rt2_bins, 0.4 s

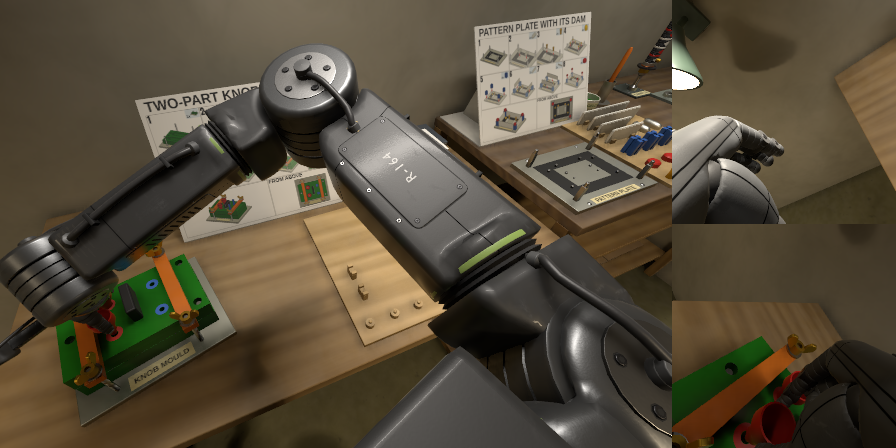R 502 84 113, 0 1 -100, 97 23 0, 17, tips 12 17 104, 13 57 105, 5 36 58, -8 35 51, -18 34 46. L 476 343 345, 0 0 -100, -100 0 0, 81, tips 13 10 103, 18 -89 104, 3 -90 105, -11 -90 102, -24 -88 86. Base. Head -38 46. Camera 117 -48 537, 55 -43 -72, -62 -78 0

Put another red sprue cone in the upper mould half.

0 129 129 120 128 128 128 249 129 129 128 128 128 128 128 128 128 128 128 128 128 128 128 128 128 128 128 128 128 0 128 128 128 128 128 128 128 128 128 128 128 128 128 128 128 128 128 128 128 128
